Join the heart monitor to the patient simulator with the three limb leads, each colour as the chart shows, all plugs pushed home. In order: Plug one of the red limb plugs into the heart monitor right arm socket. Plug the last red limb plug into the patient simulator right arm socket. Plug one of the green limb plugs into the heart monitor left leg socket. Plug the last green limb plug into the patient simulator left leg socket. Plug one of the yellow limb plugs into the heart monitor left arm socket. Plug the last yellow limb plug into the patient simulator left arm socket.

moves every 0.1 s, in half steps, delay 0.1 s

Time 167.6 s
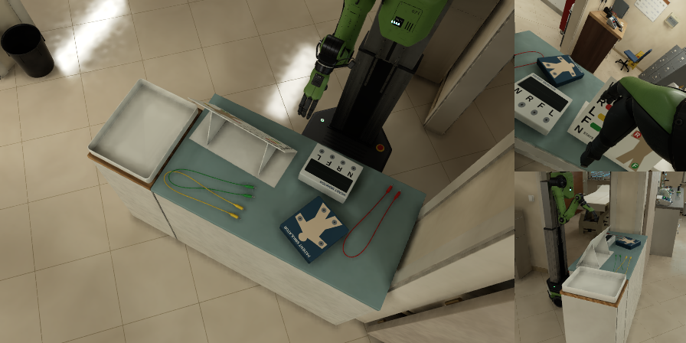C567 R566847466500600500452500412096t515488623i521606624m504606625r487607622e596854529

hold
Rm500498500
Ri498500500m500481499r500489501
Ri496500500m500456485r500458494
Ri495500500m502444462r502436467
Rm502458456r503448447
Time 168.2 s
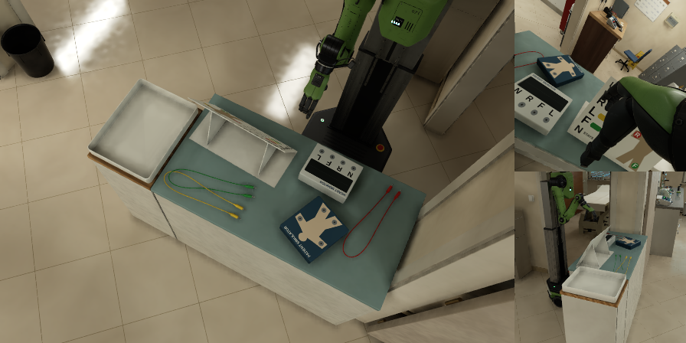C567 R566847466500600500452500412092t515488623i519606624m504585623r487591622e596854529

Ri498500500m502481468r502476456
Rr501496478
Rm500499494r500499493
Rt500501500i499499500m500500495r500500495
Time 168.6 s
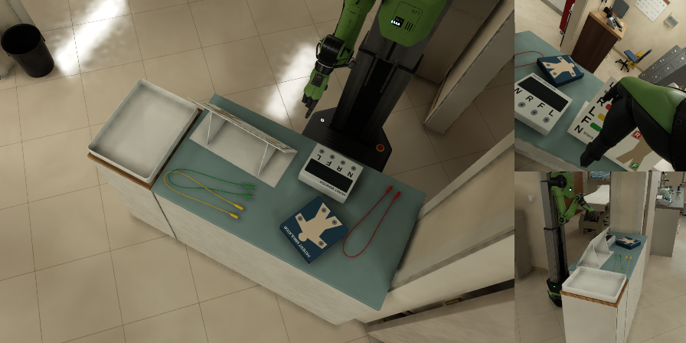C567 R566847466500600500452500412071t515488623i516605624m506543579r490540571e596854529

R497518503496504501500t500509501i499491501r500501496
R490546507490510501500t500513501i500489501
R489574518480516504500t500514499i500485496
R492586534470518505500t500512494i500487491
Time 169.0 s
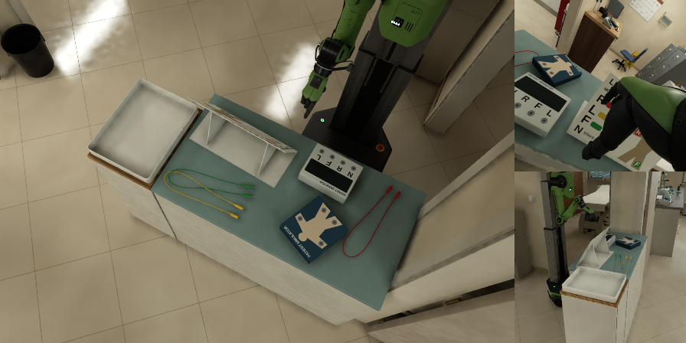C567 R565852466499600498449498414060t515496624i515597625m506544574r490540566e597855535

R498590547462518506500t500513486i501485483
R507582556459512502500t500511484i501489486
R513574563458504500500t501511488i501490492
R516568566457498497500t501512494i501490498
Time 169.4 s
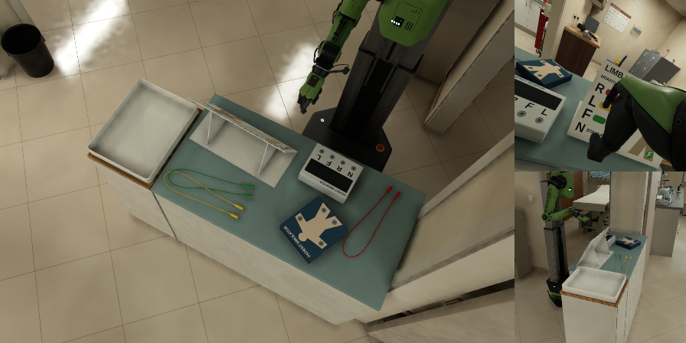C567 R564870475495596472440474424031t516514610i516577608m506544574r490540566e605850570

R518562572455490491500t501510498i501489500
R524556576456486486500t501510499i500495500
R526548582457482484500t501504500i500499500
R523540589456482480500t500501499i501495498m500500499r500500499
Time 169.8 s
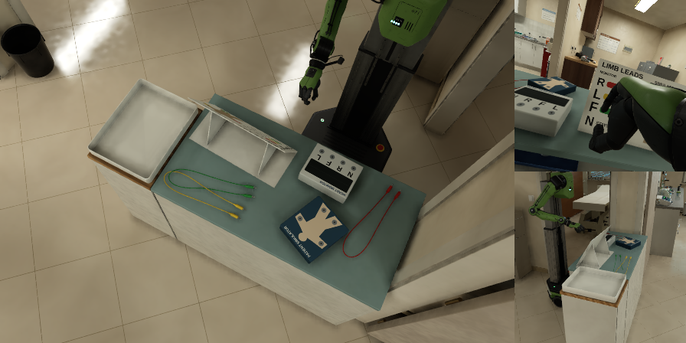C567 R569883489504583445442457430014t517526606i517567608m506543574r490540566e601833598

R519532595458482480500t500496500i501498500m500500501r500500501
R512522584465486482500t500501500i500498500m500500501r500500501
R505510563474490485500t500502499i500498499m500500501r500500501
R501502531t501511497i501490496m500500497r500500497
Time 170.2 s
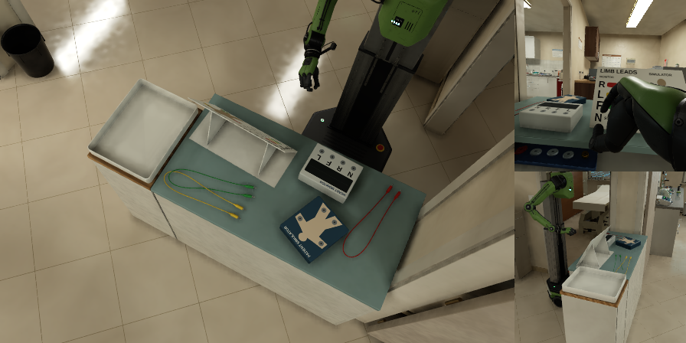C567 R573888505520566428443448436014t517525606i518565607m506543574r490540566e595823606

Rt500502500i500500501m500501500r500500499
Rt500499502m500500501
Rt500497502i499506502
Rr500500501
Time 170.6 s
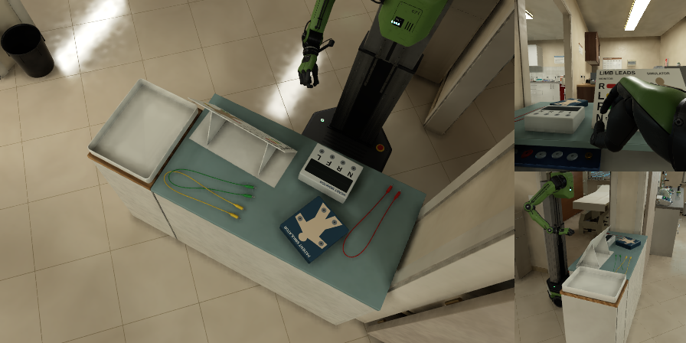C567 R573888509524561425443446438009t517530606i518563608m506543574r490540565e594823607

R500500500
B500500502
B500500507
B500500513
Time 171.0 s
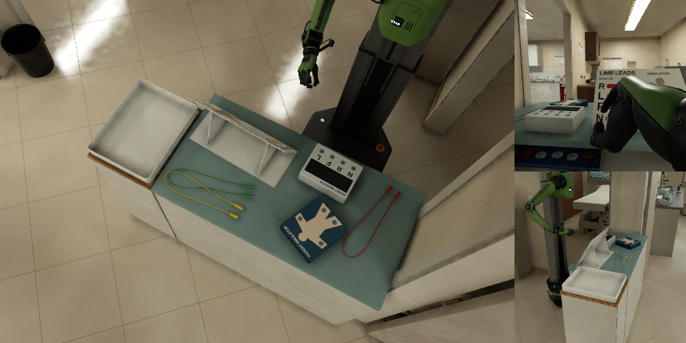C567 R573888509524561425443446438010t518529606i518565608m506543575r490540566e594823607

B500500520
B500500526
B500500533
B500500539
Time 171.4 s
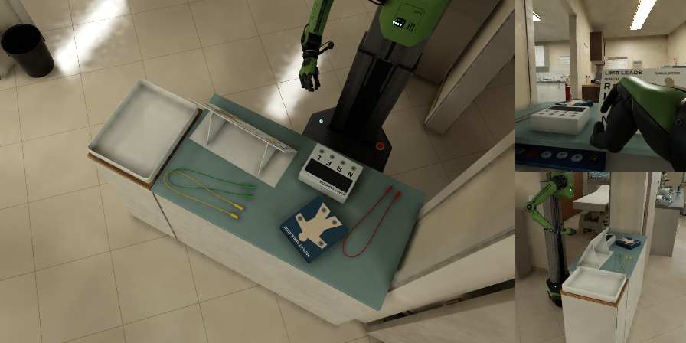C567 R575888504528561426447446435010t518529606i518565608m506543575r490540566e590823604

B500500544
B500500549
R502498499 B500500555
B500500560
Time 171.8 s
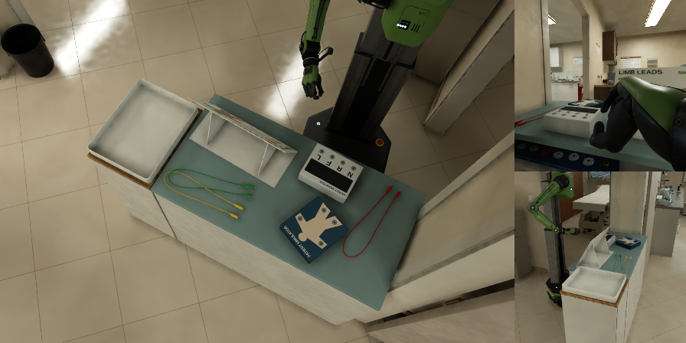C567 R579888496536561430454446429010t518529606i518565608m506543575r490540566e582823596

B500500565
B500500570
B500500574
R499500498 B500500577
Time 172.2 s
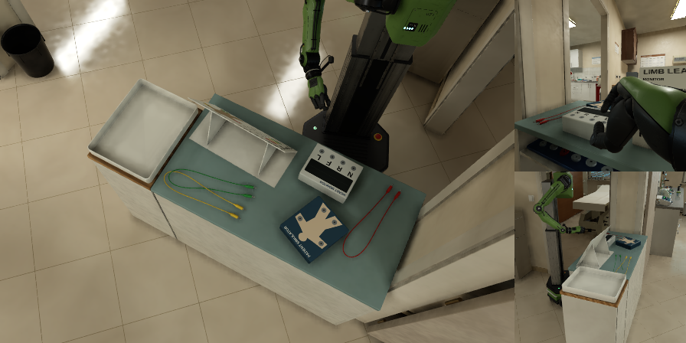C567 R588888483550561439470446421010t518529606i518565608m506543575r490540566e572822583

B500500580
B500500583
B500500585
B500500587
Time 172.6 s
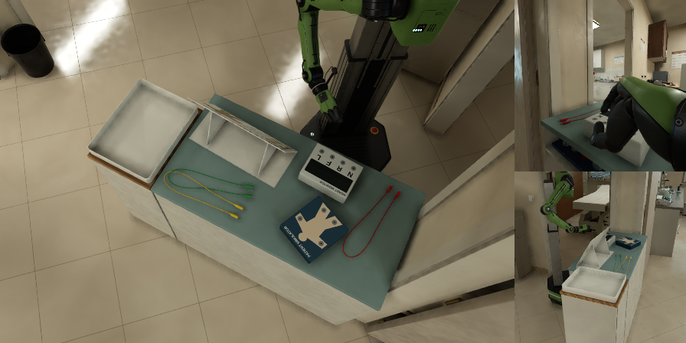C567 R602888470563561452489446416010t518529606i518565608m506543575r490540566e563823565

B500500589
B500500591
B500500592
B500500592
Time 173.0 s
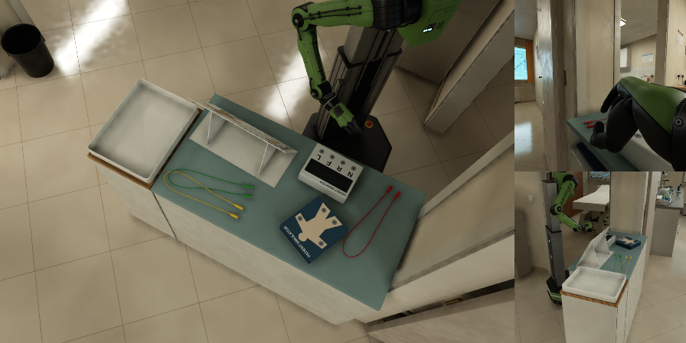C567 R620888461573561470510446416010t518529606i518565608m506543575r490540566e559823543

B500500591
B500500590
B500500589
B500500587
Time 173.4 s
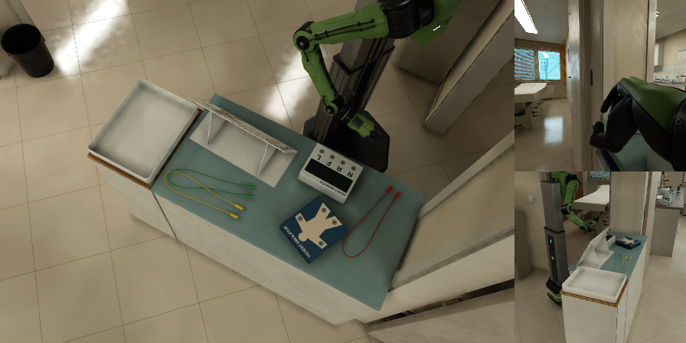C567 R640888456578561489532446422010t518529606i518565608m506543575r490540566e560823520

B500500585
B500500582
B500500580
B500500576
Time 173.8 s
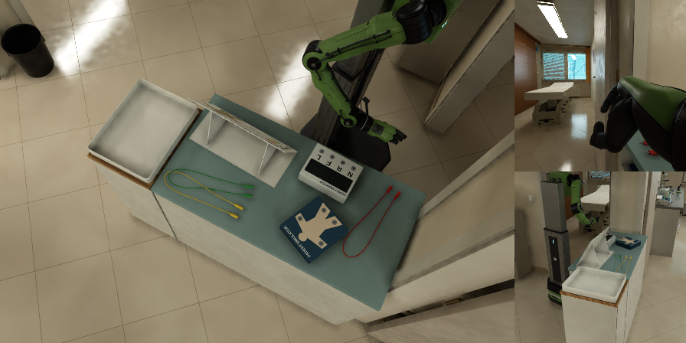C567 R657888456579561506547446430010t518529606i518565608m506543575r490540566e566823499

B500500572
B500500568
B500500563
B500500559
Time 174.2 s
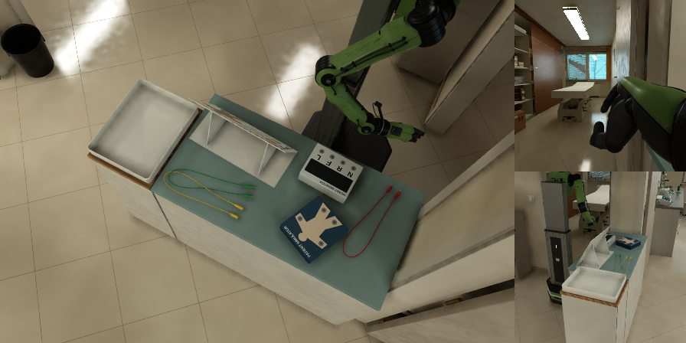C567 R675888460575561524562446443010t518529606i518565608m506543575r490540566e575823483

B500500553
R498500501 B500500547
B500500542
B500500536
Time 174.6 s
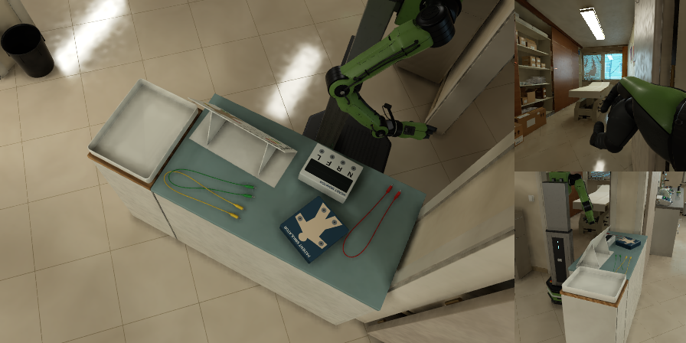C567 R685888465571561534569446452010t518529606i518565608m506543575r490540566e585823472

B500500530
B500500523
B500500517
B500500511
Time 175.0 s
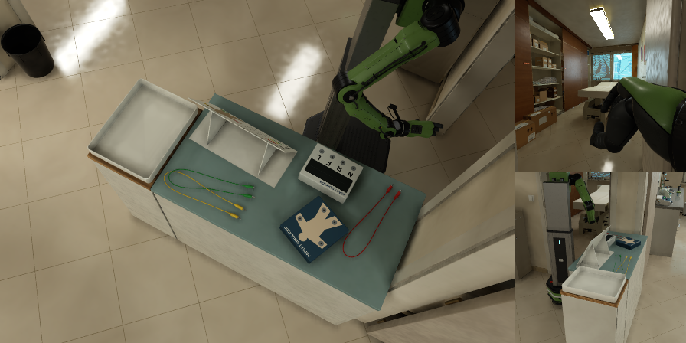C567 R691888468568561540573446458010t518529606i518565608m506543575r490540566e590822466

hold
hold
hold
R485514478502494508500 B500500500
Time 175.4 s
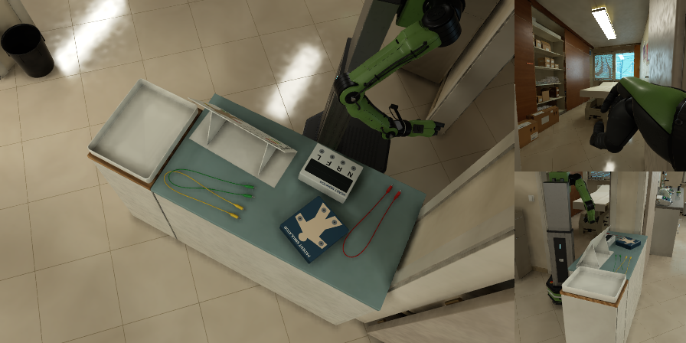C567 R692888469567561541574446460010t518529606i518565608m506543575r490540566e592822465

R468528451503490516500
R451540423504488526500
R442542407506488532500
R435540399504492534500
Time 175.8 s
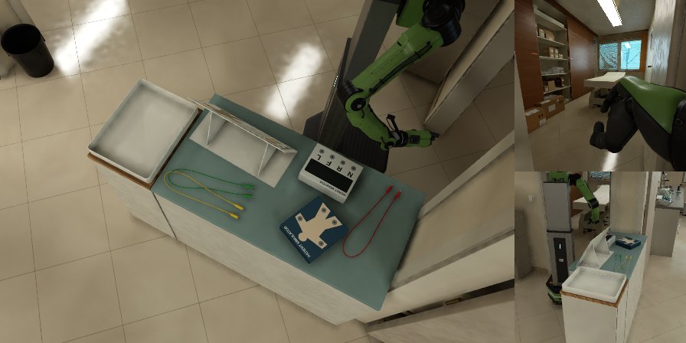C567 R684894458556568547583457464010t518529606i518565608m506543575r490540566e594819455

R434534397504496534500
R433528397502500535500
R433524397501504535500
R432520395499508536500
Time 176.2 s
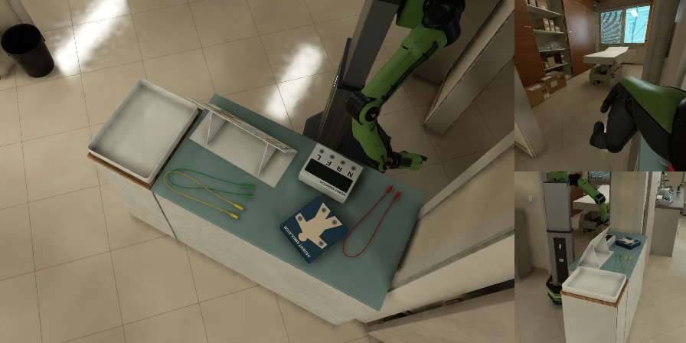C567 R669901437536578551592480465010t518529606i518565608m506543575r490540566e598809439

R430516396497510537500
R428512397495514537500
R431508400494518535500
R444508421496520528500
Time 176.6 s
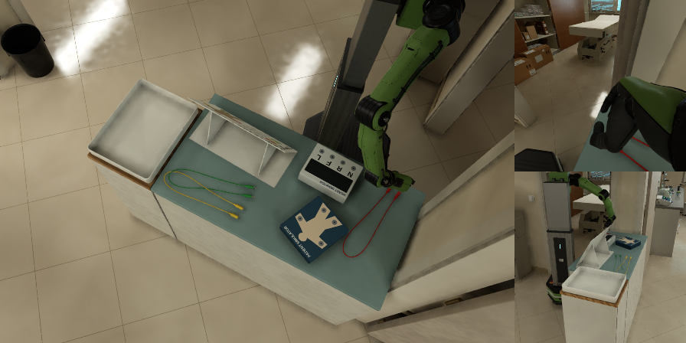C567 R656904418521585548591500459010t518529606i518565608m506543575r490540566e603801429

R463506447498520521500
R480506475500514513500
R493502492
hold
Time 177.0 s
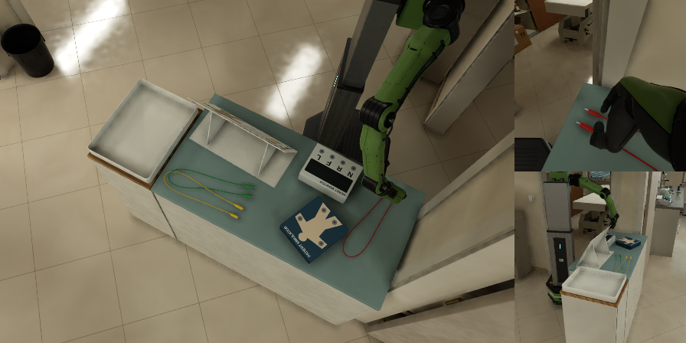C567 R647905405513589545584514448010t518529606i518565608m506543575r490540566e605797426

hold
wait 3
R503500501
hold
R501500502
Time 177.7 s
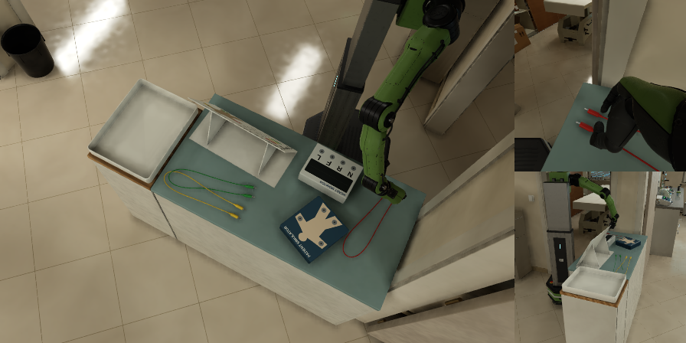C567 R647905405513589544584514448010t518529606i518565608m506543575r490540566e605797426

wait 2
R504524511494506494500
R508548525488514489500
R510564532487518485500
R509564531486516488500
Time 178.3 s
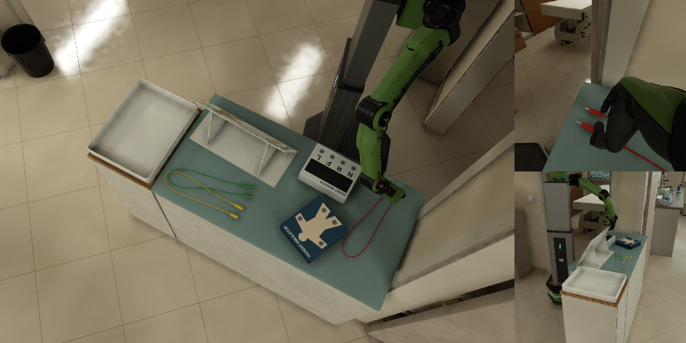C567 R648910408518590540582509444010t518529606i518565608m506543575r490540566e603803431

R508558520482510497500
R505546509482504510500
R501528502487502510500
R496514501494500506500
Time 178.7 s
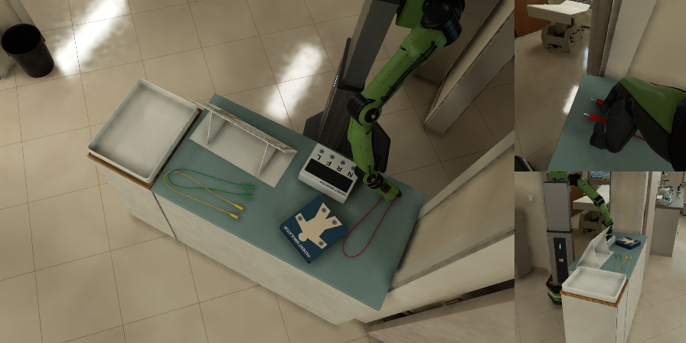C567 R650922411523593528578500437010t518529606i518565608m506543575r490540566e601815441

R493508504497500503500
R493508504
R497508503496500501500
R500506500
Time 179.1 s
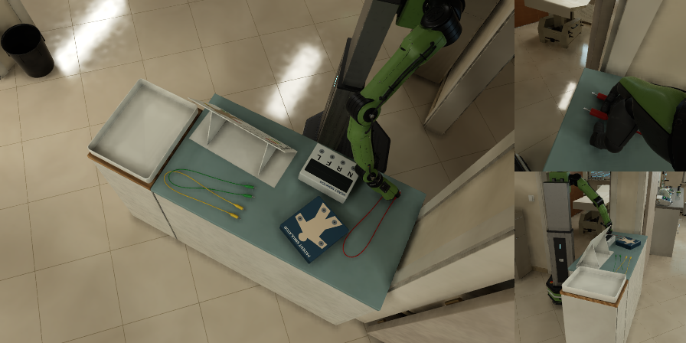C567 R649924412520595525578500437010t518529606i518565608m506543575r490540566e601816443

R500504500499500503500
hold
hold
Rt499504501i500496501
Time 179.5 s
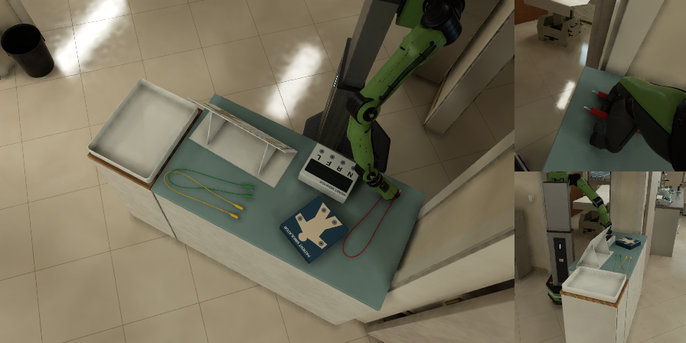C567 R648925412519595524578500437009t518530606i518565607m506543575r490540566e601817443

hold
Ri500496501
Rt500503500i501495500
Ri501495500
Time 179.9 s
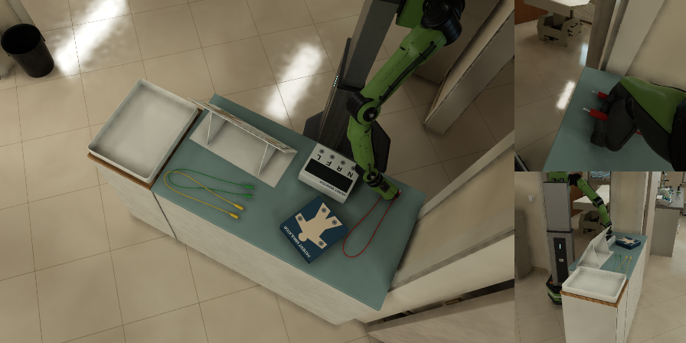C567 R649925412519595524578500437005t518532606i518562608m506543575r490540566e601817443

Ri501495500
Ri499500501
Rt500500499i500499499m500500499r500500499
Rt500503498i500496498m500500497r500500497
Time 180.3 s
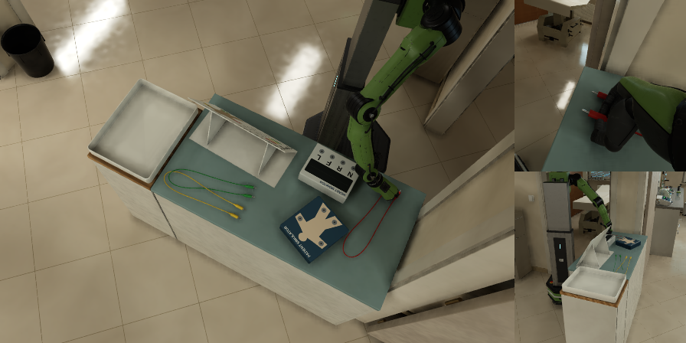C567 R649925412519595524578500437002t518534606i519559607m506543575r490540566e601817443

Rt500506497i501494497
Rm500500497r500500497
Rt500506498i501494498m500500497r500500497
R499498503m500500497
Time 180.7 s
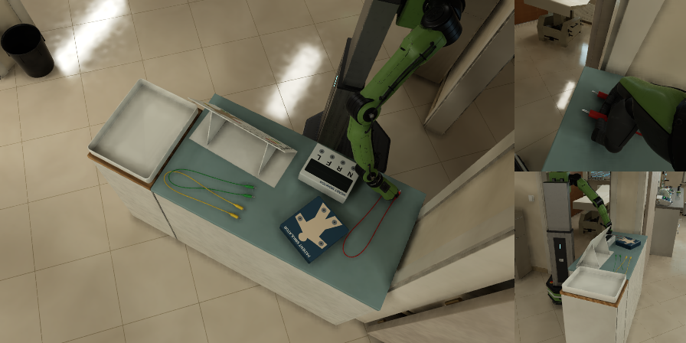C567 R649925412519595524578500437000t518535604i519557606m506543572r490540563e601817443

R500490500503498501500m500500497r500500497
R500480500504498501500t501506498i501493498m500500497r500501497
R502470499507496502500t501504499i501495499m500500497
R500464500509494503500t500502500i500497499m500500497r500501498
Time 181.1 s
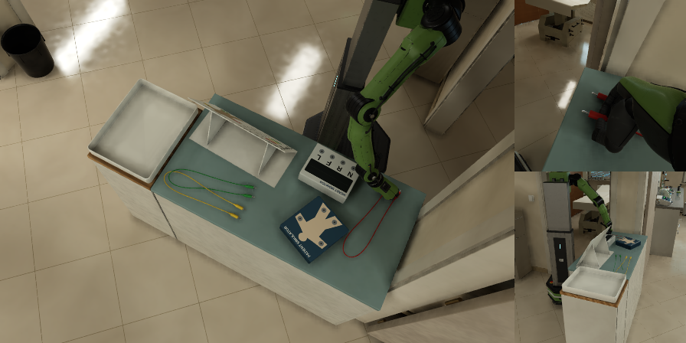C567 R649923412519595525578501438000t518535605i519557607m506543568r490541559e600815442

R501456497510492512500m500501498r500501499
R504456499507494521500
R509474501492500536500i501497498
R508490506476510545500t501504498i501496498m500501499
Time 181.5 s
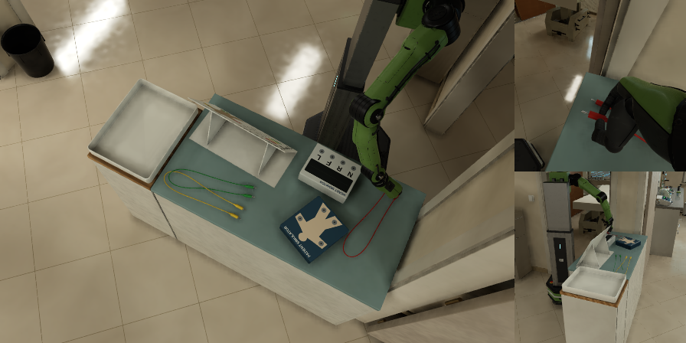C567 R649915412510594531580511441001t518534606i518557608m506544565r490542557e601804433

R504490505465516551500t501505497i501495497r500501499
R497478503459520548500t501506497m500501499
R487464500458522547500t501507497i501494496m500500499
R476454497458526547500i501493496r500500499
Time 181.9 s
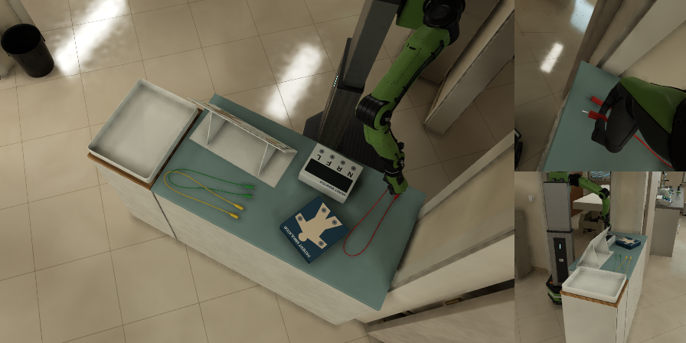C567 R648913412480597512568522430001t518535605i519557608m506545564r490543557e603797428

R465444496458528547500
R459438496460530548500t501507497
R451432496464530547500
R443434499468532546500
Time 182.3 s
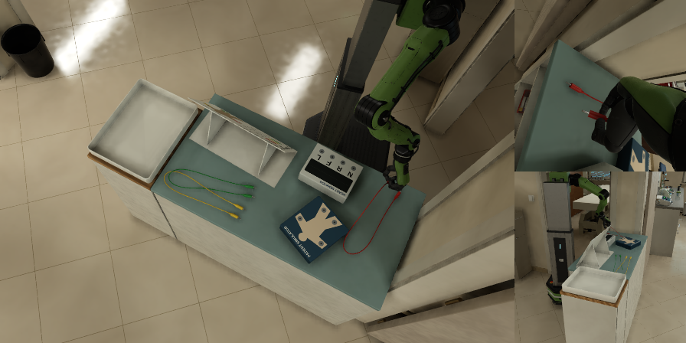C567 R641901410450586491546518413001t518535606i519557607m506545563r490543556e602801430

R447446498475528539500
R458462499482522531500
R474480498491514518500
R489492499496506508500i501494497
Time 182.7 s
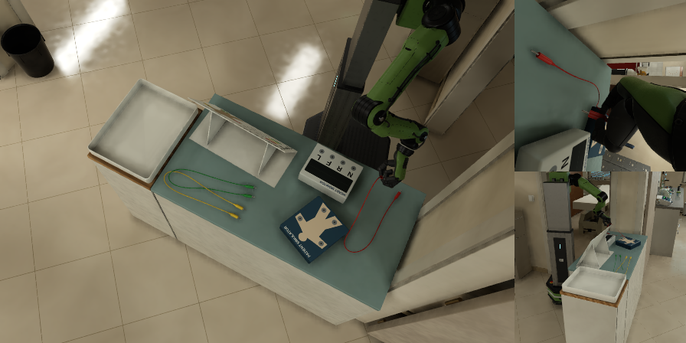C567 R631890410428568489525511404001t518535606i519557607m506545563r490543556e602806433

Rt500504499i501496499
Rt500503499i500497499r500500501
Rm500500501
Ri501496498
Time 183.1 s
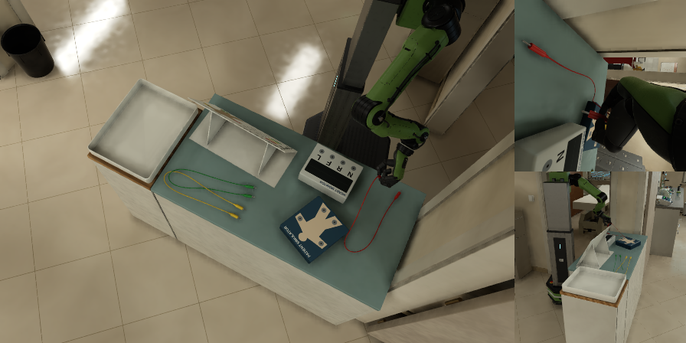C567 R629888410425566490522510403001t518535606i519557608m506545563r490543556e602807433

R499500498m500500502r500500501
hold
R499500498
hold
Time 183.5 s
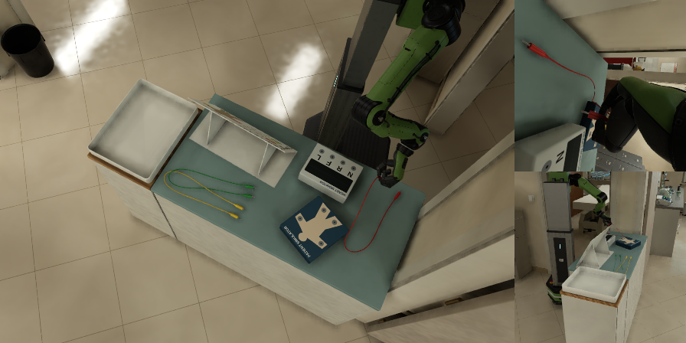C567 R629889410425566489522510403001t518535606i519557608m506545565r490543557e602807433

hold
hold
B504500500
B517500500
B533500500
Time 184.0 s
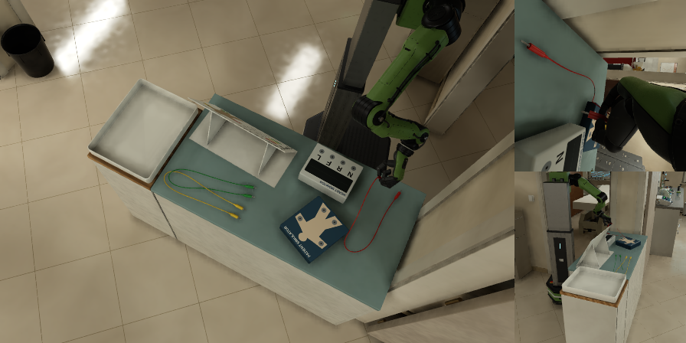C567 R629889409425566489522509403001t518535606i519557608m506545565r490543557e603807433

R508500498501500502500 B546500500
B550500500
R508498500 B546500500
B534500500
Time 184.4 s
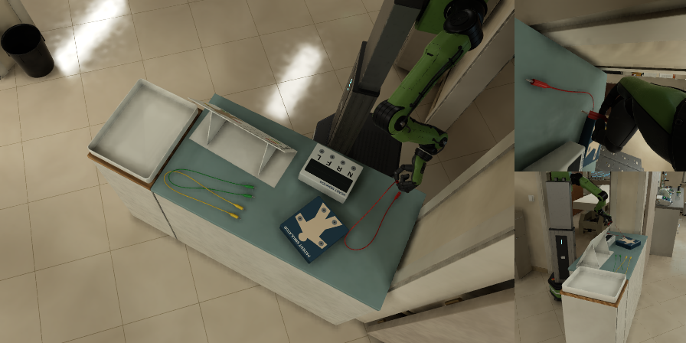C567 R648889404425565489522510403001t518535606i519557608m506545565r490543557e618806429

B517500500
hold
hold
R496500501
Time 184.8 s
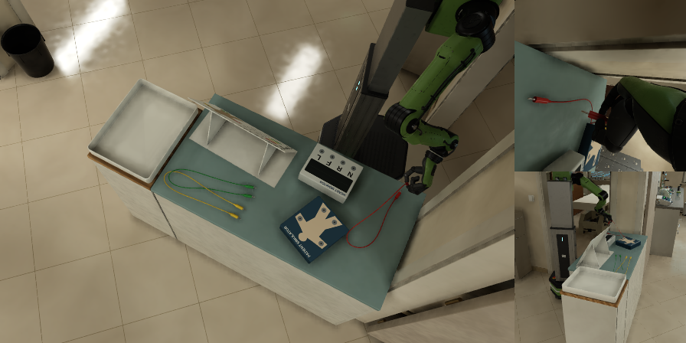C567 R654888403425565489522510403001t518535606i519557608m506545565r490543557e627807427

hold
hold
hold
hold
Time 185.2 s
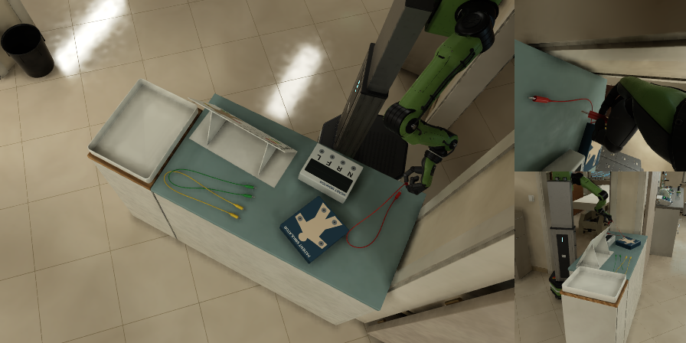C567 R654888403425565489522510403001t518535606i519557608m506545565r490543557e627807427

hold
hold
hold
R480482502499496511500
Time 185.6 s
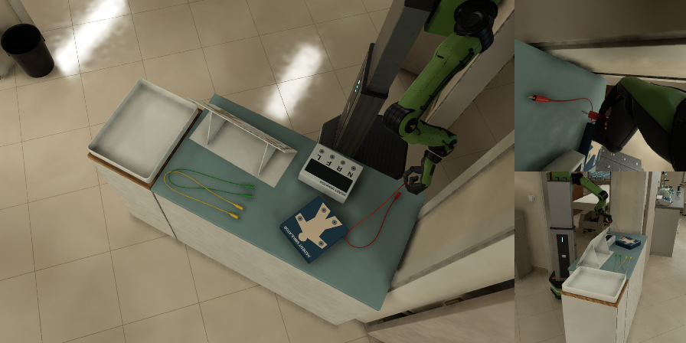C567 R654888403425565489522510403001t518535606i519557608m506545565r490543557e627807427

R454464508501492523500
R423460516501494531500
R404466521502500535500t501503499
R392480531502512535500
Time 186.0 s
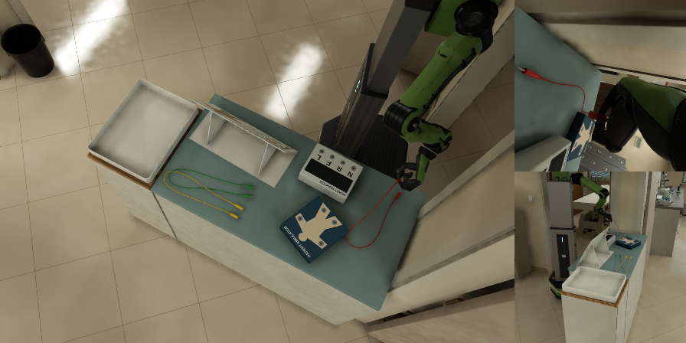C567 R642882405416553487524514404001t518535606i519557608m506545565r490543557e626801425

R392494542499522532500i500496497
R395508552497530524500
R399514559496532520500i500496498
R404522568494534514500
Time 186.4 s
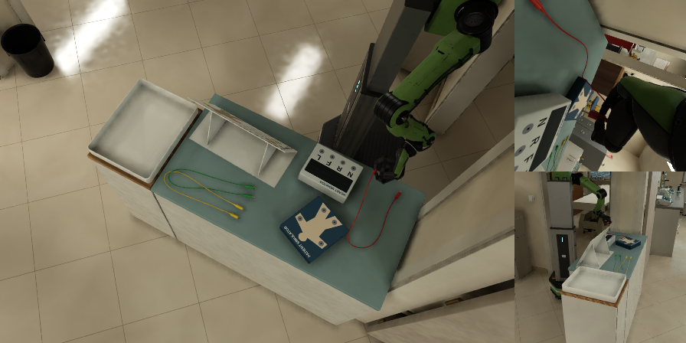C567 R620880414406535501505516401001t518534606i519557607m506545565r490543557e619801432

R413530571491536511500
R428546571483542507500
R443560566477546507500
R466556546475540508500t501505498m500500499
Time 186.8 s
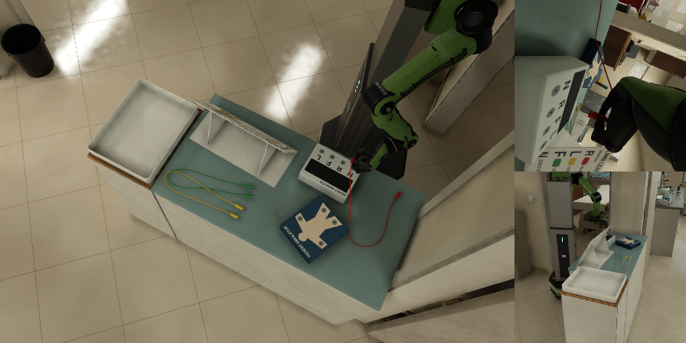C567 R603888429407529524477507403001t518534606i518557608m506545565r490543557e613808446

R486540523478528509500t501506498i501495497r500500499
R498520507485516507500t501507497i501494496m500500498
R501508502t501505498i501495497
Rt501503499i501497499
